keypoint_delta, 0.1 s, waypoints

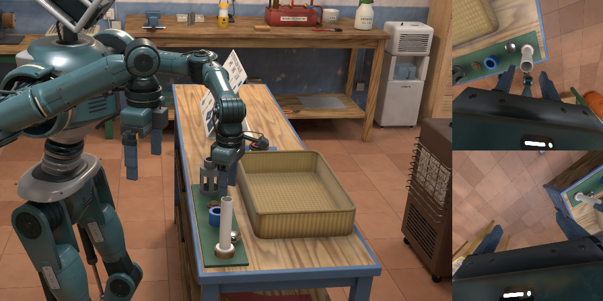R -142 482 1002, 0 100 0, 27 0 96, 110. L 30 680 1279, 0 100 1, -38 1 -92, 50. Base. Camera 899, 2 41 91, 100 -4 0

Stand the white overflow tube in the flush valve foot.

R500500500 L500525502501500499501500499 B499500500
